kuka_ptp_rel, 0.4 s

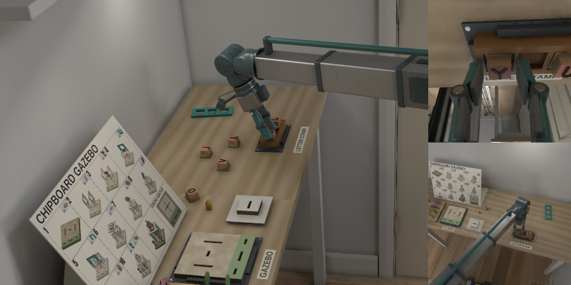R joints 24 85 192 169 -9 -105 155, 713 -332 848, -37 0 -93, 0 -100 0, 38. Torso joints 638. Base. Camera 307 1369 1805, 28 -83 -49, -96 -25 -11

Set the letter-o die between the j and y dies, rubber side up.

PTP_REL {A1 -1.03, A2 1.94, A3 -2.4, A4 -2.2, A5 -1.13, A6 -1.42, A7 -3.36}
GRIP(38.0)
